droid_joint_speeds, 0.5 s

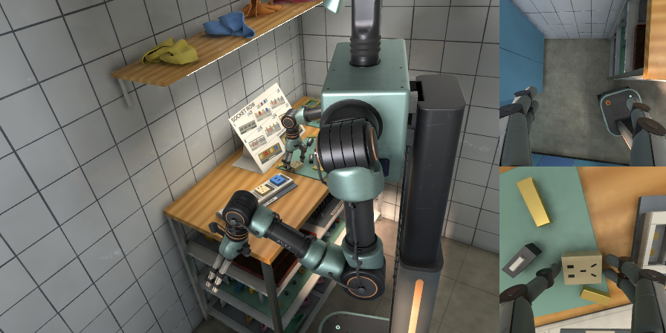R joints -6 42 77 44 -74 -66, 366 -520 32, 0 0 -100, 55 83 0, 65, tips 0 -42 145, 12 40 146, -12 40 146. L joints -12 5 135 5 -105 72, 385 248 217, 29 0 -96, -35 -93 -11, 126, tips 0 75 145, 12 -74 147, -12 -74 147. Torso joints 885. Base. Camera 19 855 1011, 32 -77 -56, -95 -29 -15

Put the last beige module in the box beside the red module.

[0.01, 0.00, -0.01, 0.00, 0.00, -0.01, 0.65, 0.000, 0.024, 0.000, 0.000, -0.025, 0.000, 0.000, -0.025, 0.000, 0.00, 0.00, 0.00, 0.00, 0.00, 0.00, 0.00, 0.000, 0.000, 0.000, 0.000, 0.000, 0.000, 0.000, 0.000, 0.000, 0.000, 0.000, 0.000, 0.000]
